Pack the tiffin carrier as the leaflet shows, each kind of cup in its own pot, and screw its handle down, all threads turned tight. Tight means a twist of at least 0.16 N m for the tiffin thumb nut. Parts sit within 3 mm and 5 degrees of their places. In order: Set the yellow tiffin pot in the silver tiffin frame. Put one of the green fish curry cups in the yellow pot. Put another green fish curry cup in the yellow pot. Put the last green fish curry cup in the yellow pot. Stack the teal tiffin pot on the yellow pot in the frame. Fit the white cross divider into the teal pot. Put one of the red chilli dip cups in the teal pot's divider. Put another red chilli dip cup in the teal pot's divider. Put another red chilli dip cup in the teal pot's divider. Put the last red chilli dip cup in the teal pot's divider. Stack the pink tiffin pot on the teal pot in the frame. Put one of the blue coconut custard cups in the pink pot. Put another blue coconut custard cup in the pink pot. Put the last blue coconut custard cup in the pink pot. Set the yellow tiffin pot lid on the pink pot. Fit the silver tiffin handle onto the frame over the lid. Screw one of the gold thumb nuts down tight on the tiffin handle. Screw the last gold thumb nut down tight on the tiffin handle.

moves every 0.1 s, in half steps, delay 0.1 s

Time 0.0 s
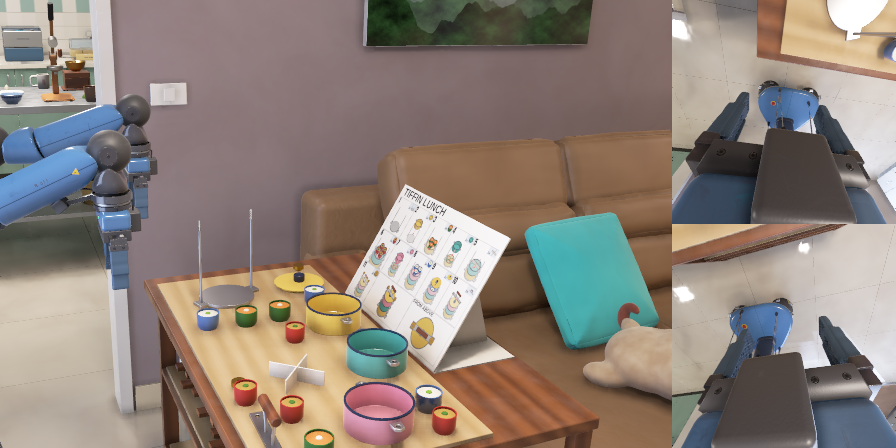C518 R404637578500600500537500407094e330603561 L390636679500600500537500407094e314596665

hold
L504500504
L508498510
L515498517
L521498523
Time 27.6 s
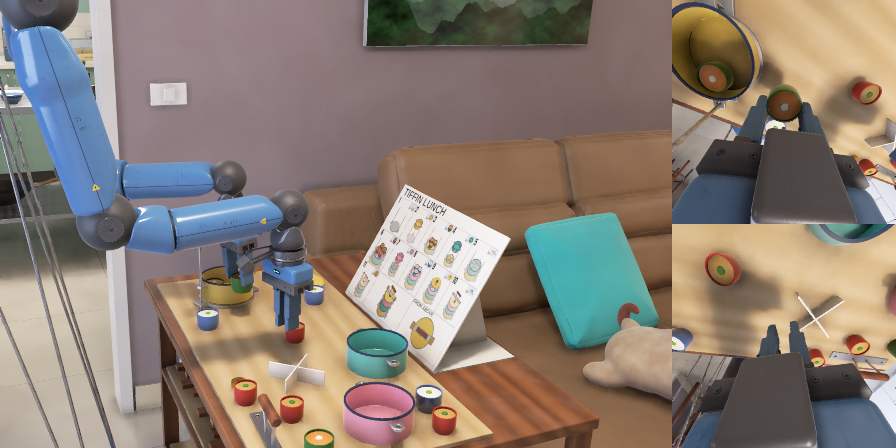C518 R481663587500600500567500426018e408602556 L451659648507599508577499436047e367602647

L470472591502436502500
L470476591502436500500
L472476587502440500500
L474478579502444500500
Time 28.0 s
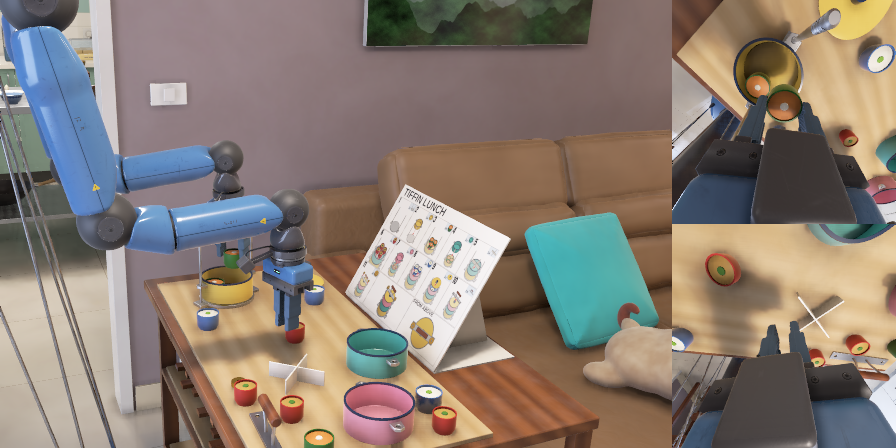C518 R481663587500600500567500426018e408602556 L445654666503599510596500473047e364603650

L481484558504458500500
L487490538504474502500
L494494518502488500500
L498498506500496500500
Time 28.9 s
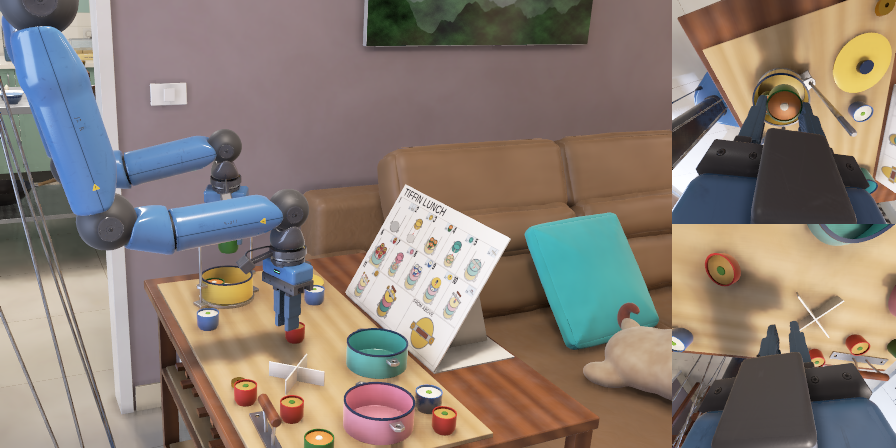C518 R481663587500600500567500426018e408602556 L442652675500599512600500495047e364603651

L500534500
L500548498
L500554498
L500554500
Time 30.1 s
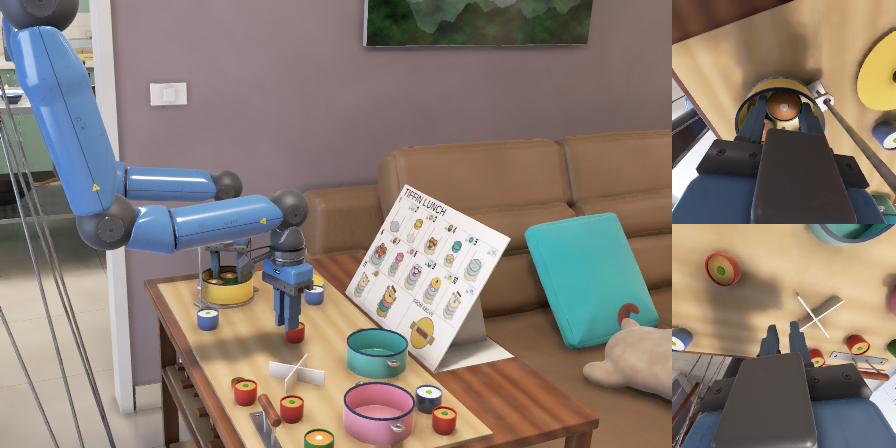C518 R481663587500600500567500426018e408602556 L442675675500599512600500496047e365602652

hold
hold
hold
hold
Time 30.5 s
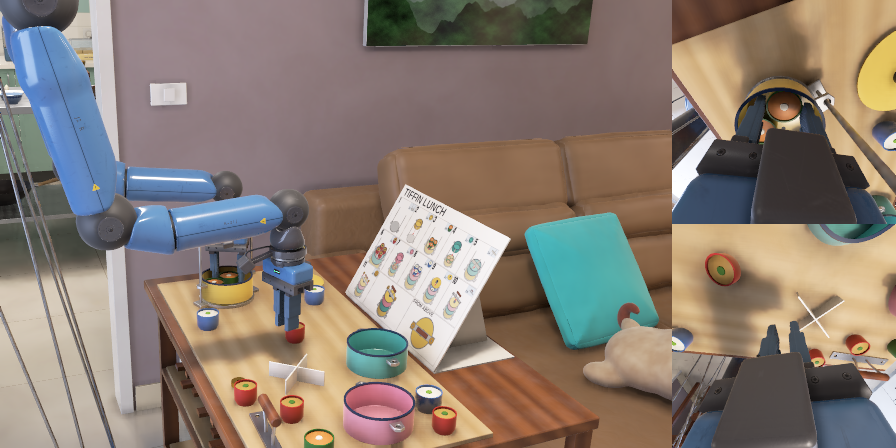C518 R481663587500600500567500426018e408602556 L443675675500599512600500495051e365602652

R502500486500506500540 L500488500
R507502466500514500540 L498472500
R513502440500524500540 L498452500
R516504418500534500540 L500436498
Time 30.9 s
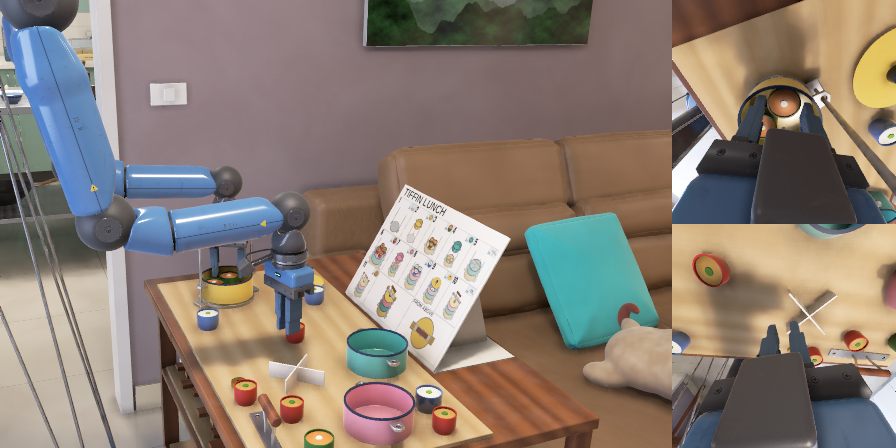C518 R483664580500600500559500419028e407602555 L442669675500599512600500495051e364603652

R520504404500540500533 L500428500
R520506398500540500500 L498424504500502500500
R522506398498542500500 L492424520502512498500
R522504398498542500500 L487428538506524498500
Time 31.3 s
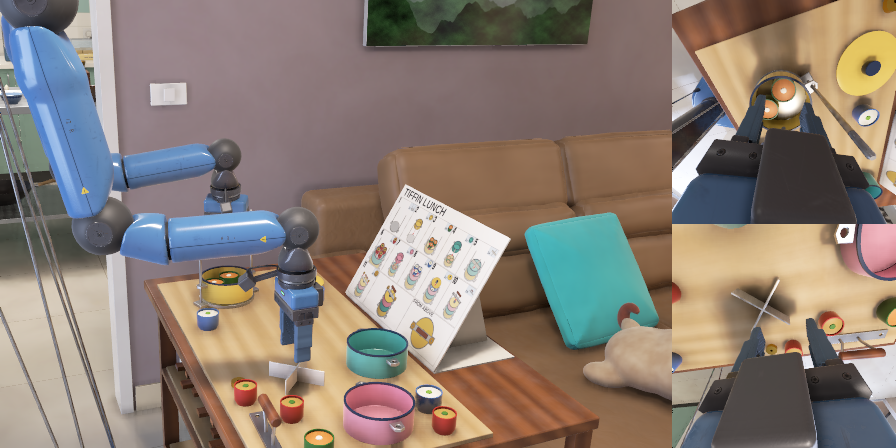C518 R488665558500600501532501405061e408602551 L442653677502599513600499491051e363603652

R522502398498542500500 L479430558508536496500
R522504398498542500500 L474430575512546496500
R522504396498542498500 L470430581514550496500
R522504396498542498500 L470428583516550496500
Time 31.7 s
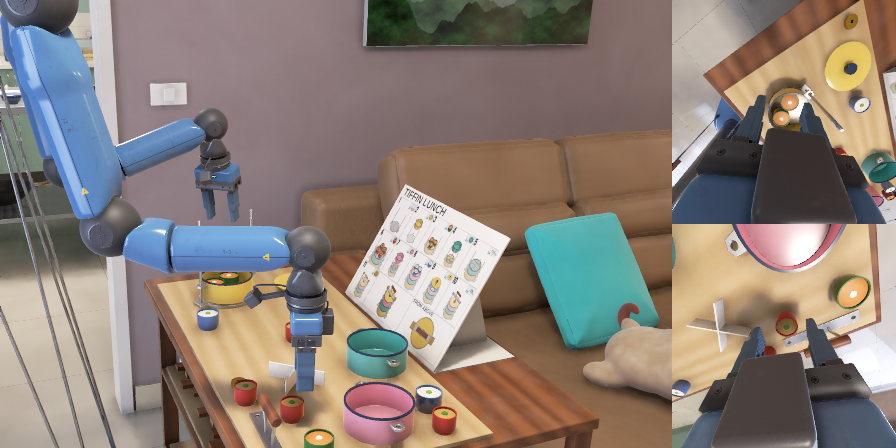C518 R492666535500600500500500400061e413601546 L437637691511598518592497460051e359603653

R520504402498540500500 L470430583518550498500
R520504412500538500500 L472430583518550500500
R515502434500528500500 L474430585520550500500
R509500460498516500500 L472430585522548500500
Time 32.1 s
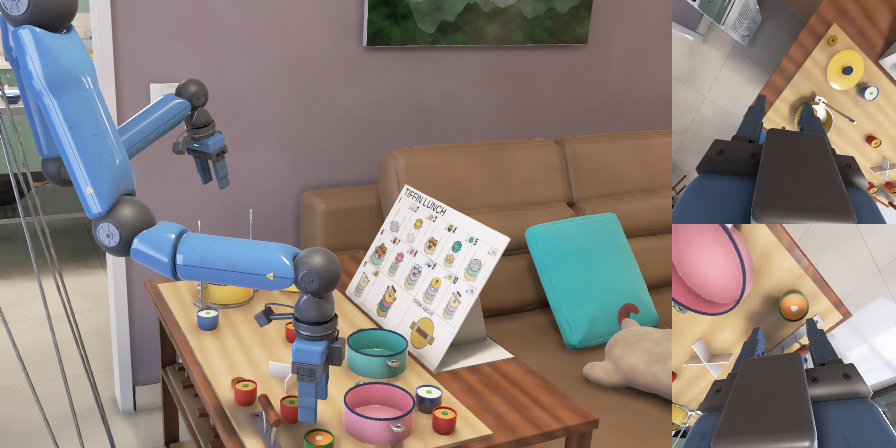C518 R496667516500600501473501404061e421598539 L430622709521595525570503429051e359603656

R504500480498508500500 L472432581522546502500
L474438575520542502500
R500498500 L479452556516532502500
L487470534512520502500
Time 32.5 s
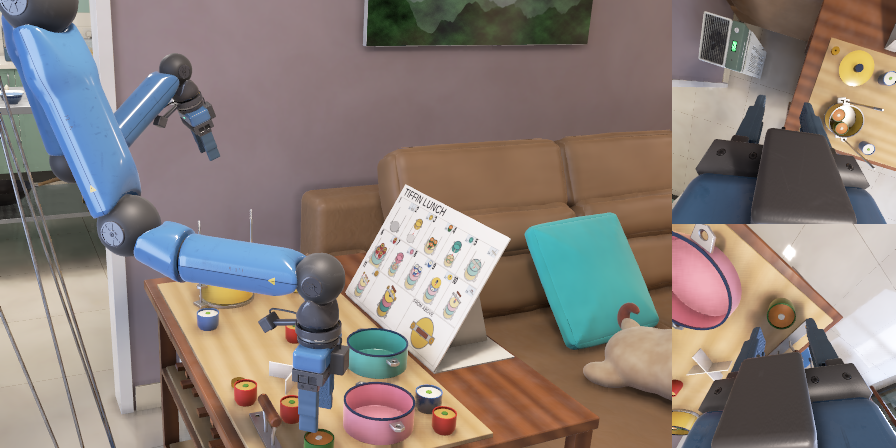C518 R497667514500600500470500405061e422598538 L425609725529591530545515412051e361602662

L494484516506510500500
hold
hold
R500500500
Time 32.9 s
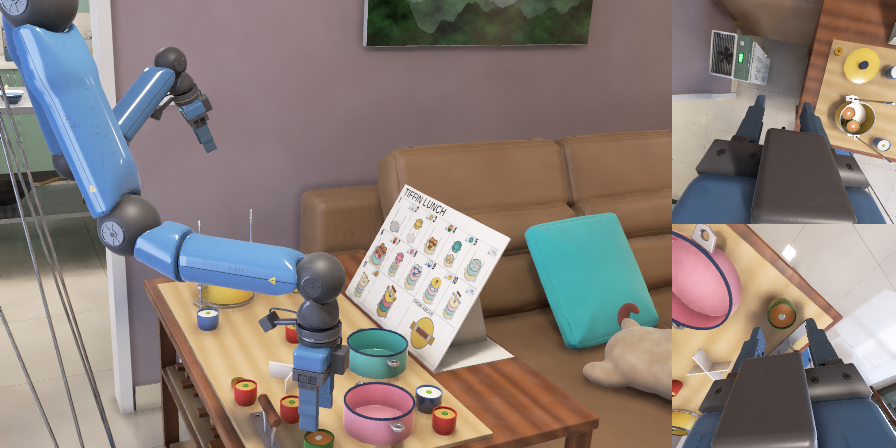C518 R497667514500600500470500405061e422598538 L424607727531590531541517410051e361602663

R500502500
R500508502
R500516502
R500528502
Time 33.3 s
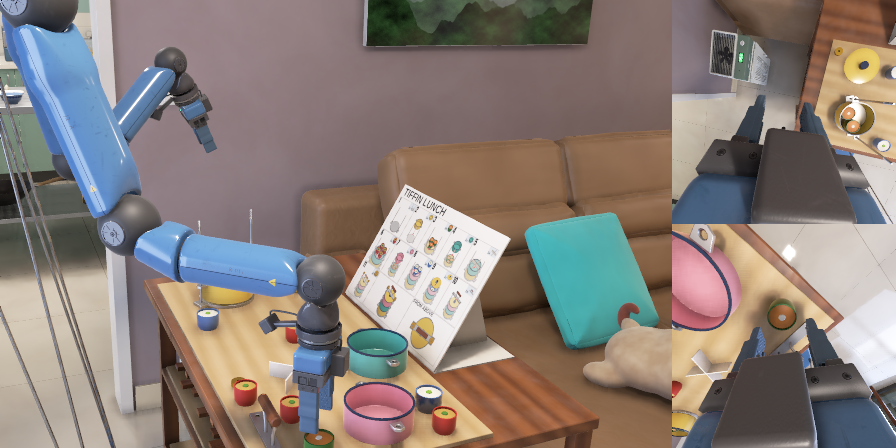C518 R497670514500600500470500405061e422598538 L424607727531590531541517411051e361602663

R500536502
R500536502
R500530502 L500500500
R500522500
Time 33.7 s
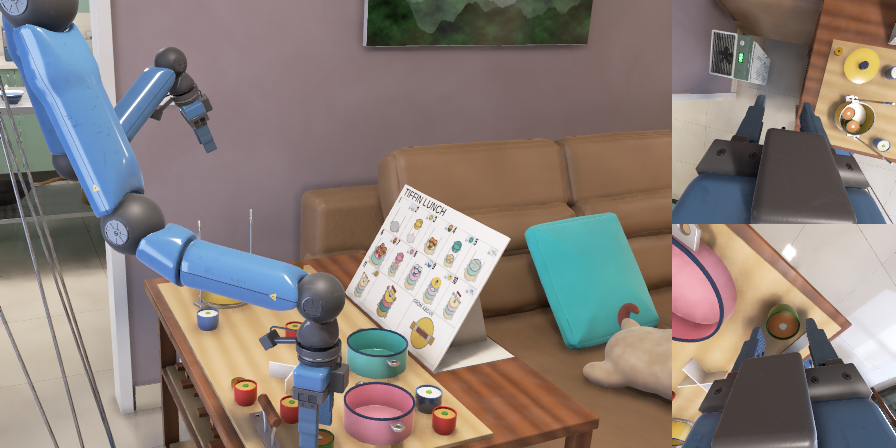C518 R497677515500600500470500405061e424597538 L424607727531590531541517411051e361602663

R500512500
R500504500
hold
R500500500500500500478
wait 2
